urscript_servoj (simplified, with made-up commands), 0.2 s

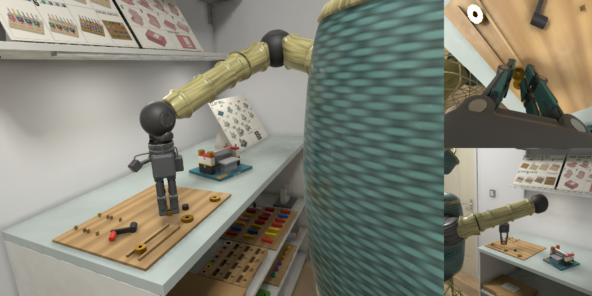R joints 107 13 70 113 -81 -69 32, 563 147 69, 0 0 -100, 89 -46 0, 22. Torso joints 621. Base. Camera -102 480 395, 76 -60 -24, -63 -77 -7
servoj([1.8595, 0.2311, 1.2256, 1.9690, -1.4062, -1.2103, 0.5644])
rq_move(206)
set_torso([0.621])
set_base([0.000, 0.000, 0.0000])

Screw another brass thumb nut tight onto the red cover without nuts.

servoj([1.8623, 0.3298, 1.2259, 1.9843, -1.4066, -1.2354, 0.2450])
rq_move(255)
set_base([0.000, 0.000, -0.0001])
